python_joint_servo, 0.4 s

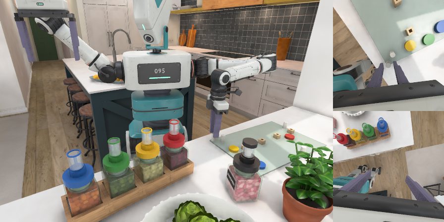R joints -5 136 35 80 -43 116 -161, 342 -376 408, 0 0 -100, 0 -100 0, 128. L joints 108 62 -106 136 -84 84 -19, 313 225 49, 0 0 -100, 100 -4 0, 36. Torso joints 389. Base. Camera 1067 -139 500, -91 17 -39, 18 98 0
right.servo_j([-0.091, 2.378, 0.605, 1.399, -0.756, 2.021, -2.818])
right.gripper.move(0.128)
left.servo_j([1.884, 1.077, -1.854, 2.378, -1.470, 1.460, -0.340])
left.gripper.move(0.036)
torso.move(0.389)
base.move(0.000, 0.000, 0.000)

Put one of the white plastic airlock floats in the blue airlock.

left.gripper.move(0.012)
